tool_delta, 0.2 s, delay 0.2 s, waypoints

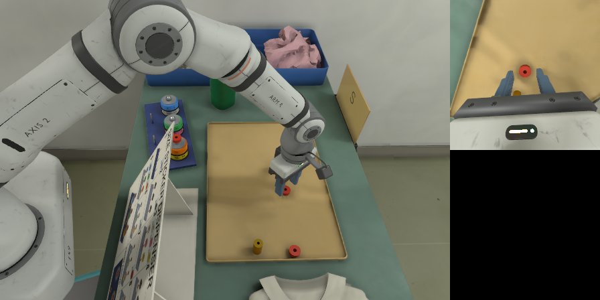R 167 684 488, 0 100 0, -77 0 -64, 45. Base. Camera 720, 1 75 66, 100 -1 0

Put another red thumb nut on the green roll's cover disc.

R500501519500499501489 B500500500
